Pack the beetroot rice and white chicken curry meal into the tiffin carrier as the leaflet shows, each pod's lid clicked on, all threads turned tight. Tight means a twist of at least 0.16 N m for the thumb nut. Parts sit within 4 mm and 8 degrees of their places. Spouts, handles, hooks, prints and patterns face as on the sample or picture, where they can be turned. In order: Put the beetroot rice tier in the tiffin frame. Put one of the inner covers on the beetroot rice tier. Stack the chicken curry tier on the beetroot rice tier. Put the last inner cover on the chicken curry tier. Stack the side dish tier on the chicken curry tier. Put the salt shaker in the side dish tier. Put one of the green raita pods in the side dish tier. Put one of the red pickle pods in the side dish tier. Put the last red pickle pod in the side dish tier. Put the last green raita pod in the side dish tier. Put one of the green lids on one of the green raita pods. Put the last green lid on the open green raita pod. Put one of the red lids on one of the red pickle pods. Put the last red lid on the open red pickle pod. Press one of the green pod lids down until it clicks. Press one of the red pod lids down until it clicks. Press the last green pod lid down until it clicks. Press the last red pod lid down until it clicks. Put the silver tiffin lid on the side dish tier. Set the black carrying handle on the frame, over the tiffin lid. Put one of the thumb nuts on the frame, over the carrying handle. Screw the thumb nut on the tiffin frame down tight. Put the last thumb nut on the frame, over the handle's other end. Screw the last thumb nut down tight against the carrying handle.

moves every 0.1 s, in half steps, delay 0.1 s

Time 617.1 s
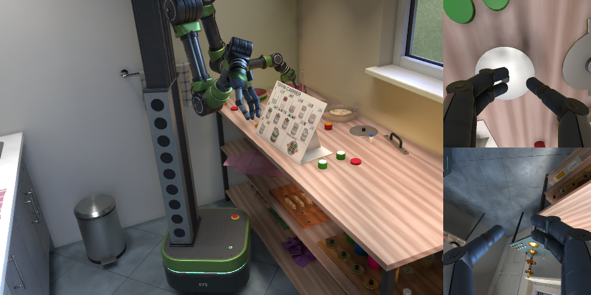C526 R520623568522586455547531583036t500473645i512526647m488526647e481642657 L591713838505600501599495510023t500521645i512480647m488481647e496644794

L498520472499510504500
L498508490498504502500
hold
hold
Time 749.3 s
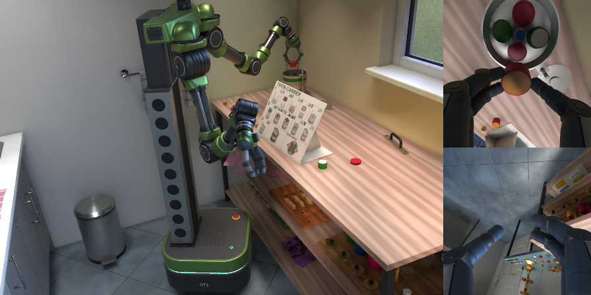C526 R522678568522586455547531583036t500473645i512526647m488526647e482697656 L605677890499600499596501474032t500525645i512476647m488476646e535661841

L532574600502496498500
L521580569
L511576541
L503552516
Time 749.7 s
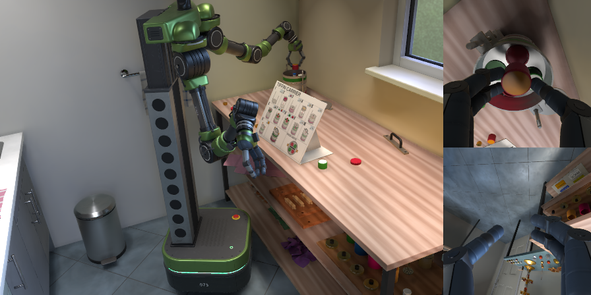C526 R522678568522586455547531583036t500473645i512526647m488526647e482697656 L611689908500600499597500476032t500525645i512476647m488476646e538647850

L499524504
hold
hold
hold
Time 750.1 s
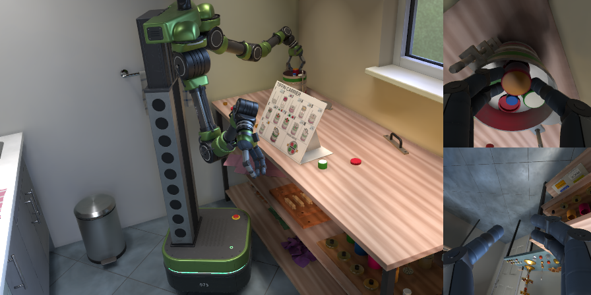C526 R522678568522586455547531583036t500473645i512526647m488526647e482697656 L612696911500600499597500476032t500525645i512476647m488476646e538646850

L499508496
L499516494
L497524495
L497524497502500500500
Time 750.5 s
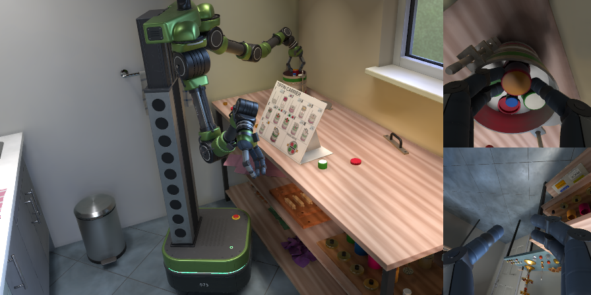C526 R522678568522586455547531583036t500473645i512526647m488526647e482697656 L612697910500600500597500476032t500525645i512476647m488476646e538647850

L497522497
L497516497
L497508497
hold
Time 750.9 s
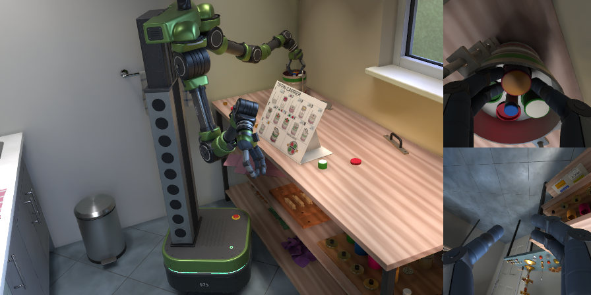C526 R522678568522586455547531583036t500473645i512526647m488526647e482697656 L612702910500600500597500476032t500525645i512476647m488476646e537648849

L498500498
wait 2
Lt500489497i500510497m500510497
Lt500496499i500504499m500503499
Lt500501500i500499500m500499500
L498498498t500502500i500498500m500498500
L498484498t500503500i500497500m500497500
L498468498
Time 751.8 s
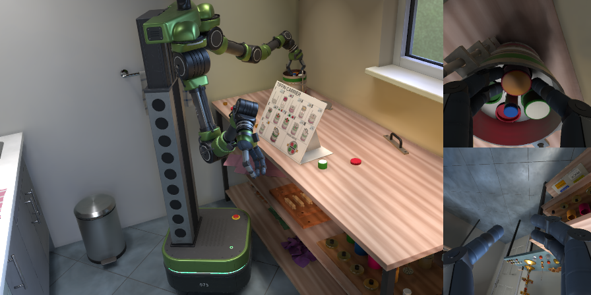C526 R522678568522586455547531583036t500473645i512526647m488526647e482697656 L612702910500600500597500476035t500527645i512475647m488475646e537648849

L497446495
L491432486i500499500m500499500
L479430459500502500500i500499500m500499500
L466438429
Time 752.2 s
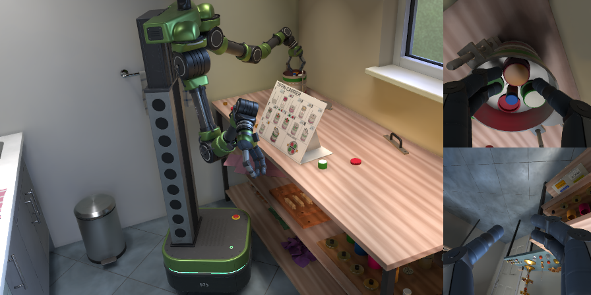C526 R522678568522586455547531583036t500473645i512526647m488526647e482697656 L612694909500600500597500476040t500529645i512472647m488472646e537649849

L454458401500504500500
L445478385498504500500
L439494376498506500500
L438506374
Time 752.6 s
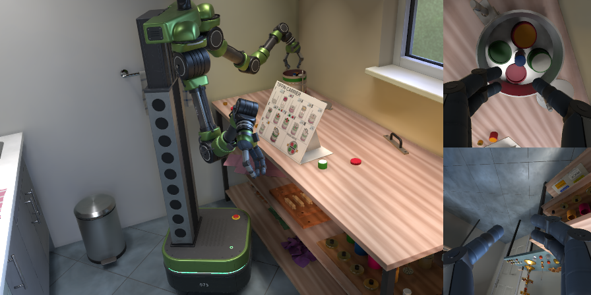C526 R522678568522586455547531583036t500473645i512526647m488526647e482697656 L605686894501600501597499474041t500530645i512472647m488472646e533664840

L440514374498504502500
L441520376498504502500
L443524375498506502500
L441526378
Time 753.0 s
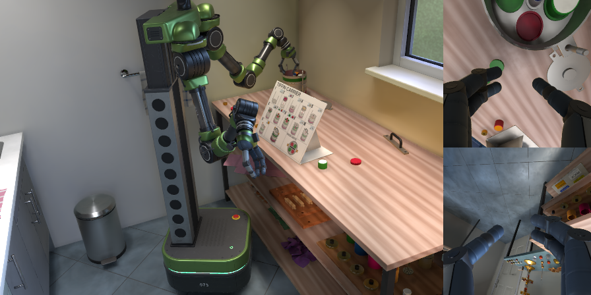C526 R522678568522586455547531583036t500473645i512526647m488526647e482697656 L594688872501600501596500471041t500530645i512472647m488472646e525679827

L441530378498504500500
L441532378498504500500
L443536377498506500500
L443536379
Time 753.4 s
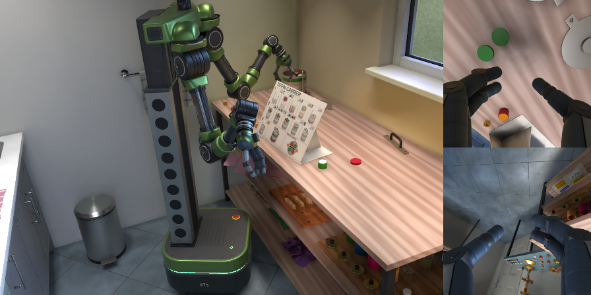C526 R522678568522586455547531583036t500473645i512526647m488526647e482697656 L584693850501600501595500469041t500530645i512472647m488472646e514690812

L444540381498506500500
L442540383
L444544383498506500500
L445546385
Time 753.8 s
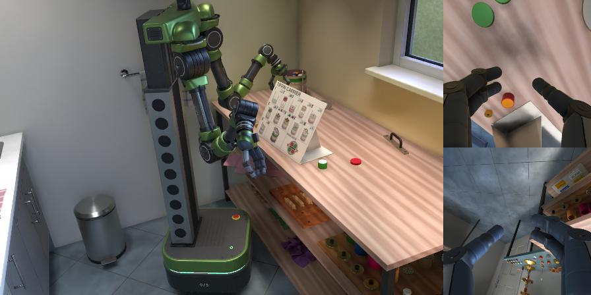C526 R522678568522586455547531583036t500473645i512526647m488526647e482697656 L574700829501600501594500466041t500530645i512472647m488472646e500698798

L445552387498504502500
L446554391500504500500
L454556410500504500500
L465552432498504500500
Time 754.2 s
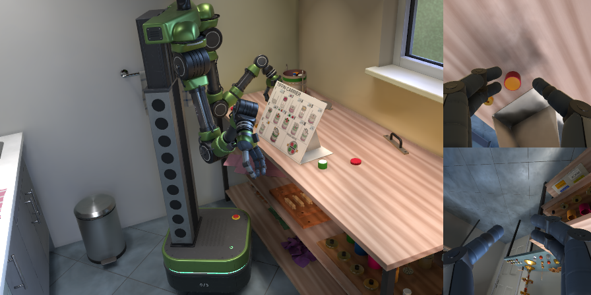C526 R522678568522586455547531583036t500473645i512526647m488526647e482697656 L565709808500600501593500463041t500530645i512472647m488472646e482700786

L479534461498502500500
L490516484
hold
hold
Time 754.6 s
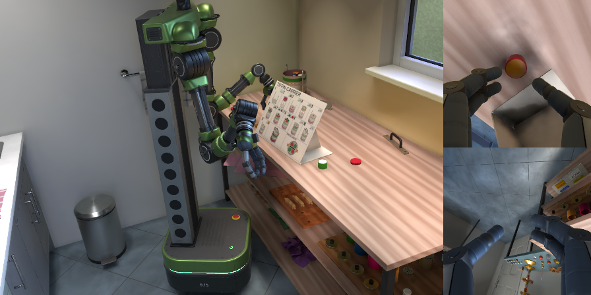C526 R522678568522587455547531583036t500473645i512526647m488526647e482697656 L560716799500600501592500462041t500530645i512472647m488472646e471700782

L498500502
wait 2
L498500502
L499502504
hold
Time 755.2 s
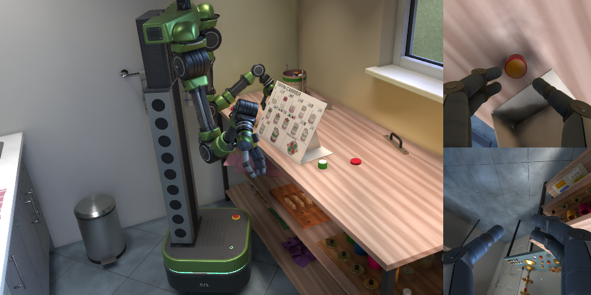C526 R522678568522587455547531583036t500473645i512526647m488526647e482697656 L560716799500600500592500462041t500530645i512472647m488472646e471700782

L498500502
hold
hold
L498514500t500504500i500496500m500496500
L498532500
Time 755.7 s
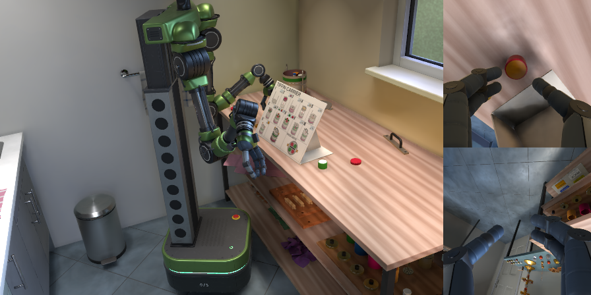C526 R522678568522587455547531583036t500473645i512526647m488526647e482697656 L560716799500600500592500462041t500530645i512471647m488472646e471700782

L496550501
L496558501
L496550501498502500500
L498532500
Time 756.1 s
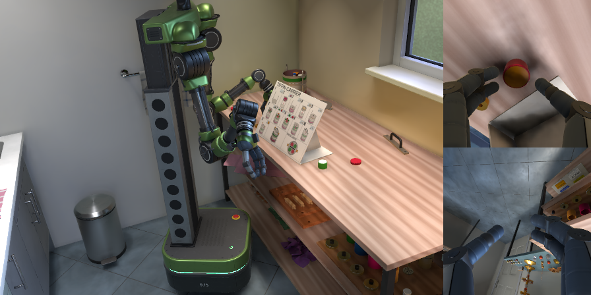C526 R522678568522587455547531583036t500473645i512526647m488526647e482697656 L560725799500600500592500462048t500533645i512468647m488468646e467699781

L498514500
L498506500500500498500
hold
hold
